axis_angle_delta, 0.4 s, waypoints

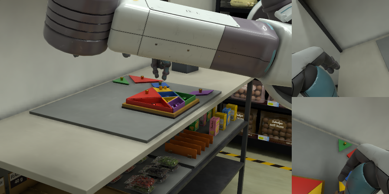R 502 -691 104, 1 1 -100, 75 -66 0, 13, tips 22 35 153, 23 81 155, 9 55 93. L 597 -63 325, 0 0 -100, -100 0 0, 119, tips 22 14 152, 30 -130 154, 6 -130 154. Camera 280 1070 549, 15 -94 -30, -99 -17 2

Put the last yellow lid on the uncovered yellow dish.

right position: -1.7 -5.5 -4.1; rotation: -0.05 0.10 -0.99 10.8; gripper: 1.3; thumb: 0.0 0.0 0.0; index: 0.0 0.0 0.0; middle: 0.0 0.0 0.0
left position: 0.0 0.0 0.0
